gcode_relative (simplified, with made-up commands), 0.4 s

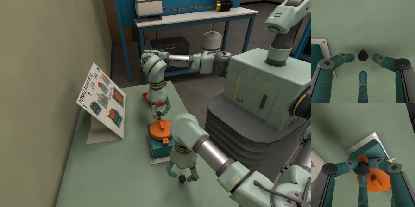R 404 -233 143, 0 0 -100, -15 99 0, 25, tips 0 -20 146, 18 10 146, -17 10 146. L 457 37 72, 0 0 -100, -20 98 0, 44, tips 0 30 147, 26 -15 147, -26 -15 147. Base. Camera 679 316 669, -35 -72 -60, -88 48 -7

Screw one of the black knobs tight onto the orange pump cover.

T1 G91 G1 X0.8 Y0.3 Z-0.1 A0.0 B0.0 C-42.9 S9.9
T2 G91 G1 X0.0 Y0.0 Z0.0 A0.0 B0.0 C0.0 S44.2
